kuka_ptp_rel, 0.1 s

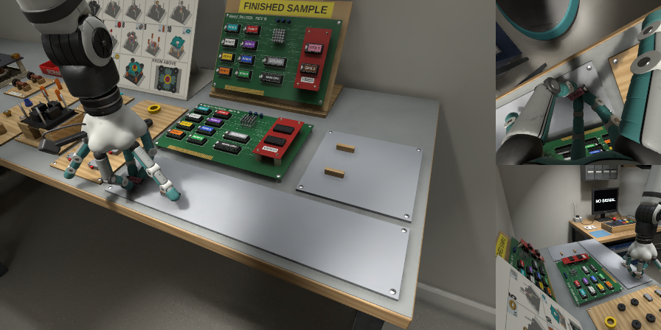R joints -36 43 122 0 15 7, 392 246 15, 0 0 -100, 88 48 0, 15, tips 0 -17 147, 112 -37 129, 9 12 146, -9 12 146, -112 -37 130. Torso joints 807. Camera 269 -257 406, 48 60 -64, 74 -67 -7

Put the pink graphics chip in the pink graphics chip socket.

GRIP(0.1)
SET_thumb({thumb_x 0.0, thumb_y 1.7, thumb_z -0.7})
SET_index({index_x -1.5, index_y 0.2, index_z 1.0})
SET_middle({middle_x -0.7, middle_y -1.2, middle_z -0.5})
SET_ring({ring_x 0.2, ring_y -1.3, ring_z -0.7})
SET_little({little_x 2.0, little_y 0.5, little_z 1.5})
